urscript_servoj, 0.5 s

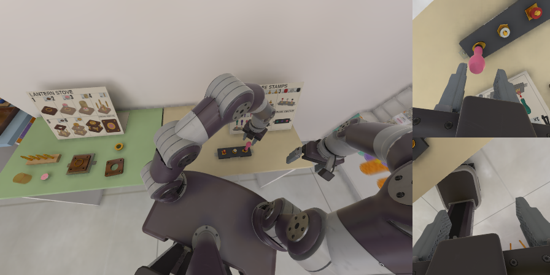R joints 19 -13 21 124 0 47 -20, 296 -273 275, 1 0 -100, 0 -100 0, 94. L joints -37 32 20 86 1 41 -163, 412 -77 151, 1 -1 -100, 34 94 -1, 40. Torso joints 785. Base. Camera 5 20 784, 47 17 -87, 33 -94 0
servoj([0.3400, -0.2270, 0.3724, 2.1590, 0.0027, 0.8247, -0.3421]) # right
rq_move(0) # right
servoj([-0.6438, 0.5531, 0.3532, 1.5081, 0.0089, 0.7099, -2.8474]) # left
rq_move(146) # left
set_torso([0.785])
set_base([0.000, 0.000, 0.0000])

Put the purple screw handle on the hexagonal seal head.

servoj([0.3401, -0.2278, 0.3723, 2.1595, 0.0023, 0.8243, -0.3419]) # right
servoj([-0.4043, 0.3056, 0.4316, 1.7764, 0.0119, 0.6156, -2.1811]) # left
set_base([0.000, 0.000, 0.0003])
